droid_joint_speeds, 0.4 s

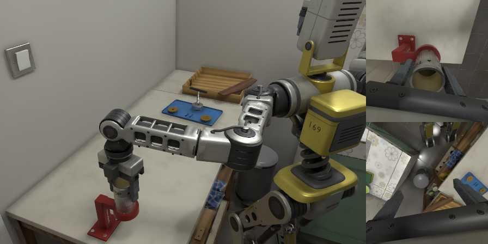R joints 165 39 -116 96 -32 110 -126, 284 -190 1272, 0 0 -100, 0 100 0, 110. L joints 83 138 -81 85 -86 95 -109, -3 676 980, 0 0 -100, -82 -57 0, 63. Torso joints 379. Base. Camera -579 773 1533, 78 -36 -51, -41 -91 2

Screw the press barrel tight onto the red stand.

[0.00, 0.01, 0.00, 0.01, 0.00, -0.01, 0.00, 0.00, -0.01, 0.00, -0.01, 0.00, 0.01, -0.02, 2.07, 0.43, 0.003, 0.000, 0.000, 0.000]
